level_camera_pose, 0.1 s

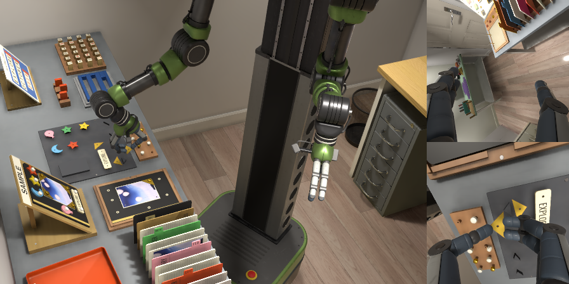R -197 1398 1449, 3 100 2, -96 4 -29, 15, tips 0 -16 129, 12 16 131, -12 16 131. L 352 1094 998, -16 65 -74, 13 76 64, 126, tips 0 75 145, 12 -74 147, -12 -74 147. Base. Camera 1434, 5 68 73, 100 -8 0
R451849612503600502404504471015t500500500i500500500m500500500 L588773499484565426513576564126t500500500i500500500m500500500 B500500500

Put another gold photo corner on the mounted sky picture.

R461850595506600500400506500000t500503498i500497499m500497499
